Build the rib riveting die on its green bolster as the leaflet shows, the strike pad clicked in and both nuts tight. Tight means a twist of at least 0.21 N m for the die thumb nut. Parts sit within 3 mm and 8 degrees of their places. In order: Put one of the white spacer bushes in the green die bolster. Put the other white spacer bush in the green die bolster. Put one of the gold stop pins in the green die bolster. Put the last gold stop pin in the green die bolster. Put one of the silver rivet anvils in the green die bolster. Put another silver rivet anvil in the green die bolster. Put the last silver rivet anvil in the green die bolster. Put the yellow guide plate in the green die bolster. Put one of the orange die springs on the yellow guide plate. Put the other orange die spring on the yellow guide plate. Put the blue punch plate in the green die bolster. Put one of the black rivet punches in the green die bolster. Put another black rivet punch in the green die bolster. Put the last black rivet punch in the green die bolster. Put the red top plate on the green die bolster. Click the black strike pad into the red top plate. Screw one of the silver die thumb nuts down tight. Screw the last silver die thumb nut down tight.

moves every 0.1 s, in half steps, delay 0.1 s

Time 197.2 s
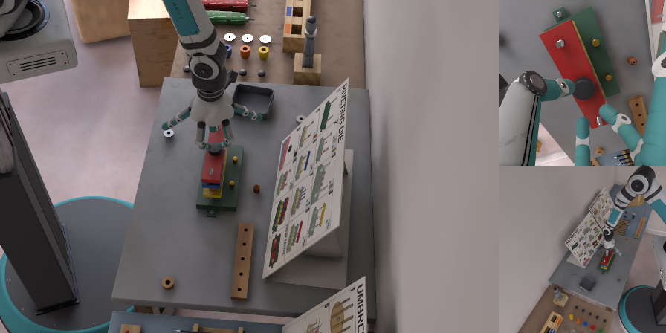C552 R476797505500600500513500401042t500471646i613463629m517524647r483523647l388464630e437640513

hold
Rt500498502m502501501r499502501l500500499
Rt500484505i494502505m509512504r491513504l505502504
Rt500467505i484505512m522530505r478530505l515505511
Rt500451501i477508515m529540501r470541501l520507513
Rt500458496i479507512m527537495r473537496l518506509
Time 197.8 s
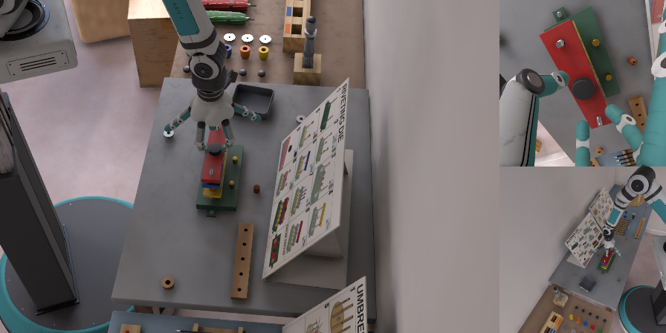C552 R476797505500600500513500401090t500447652i603466637m531543652r469543652l401468640e436640513

Rt500474495r484522494l508502503
Rt500487496l503501500
Rl500500499
hold
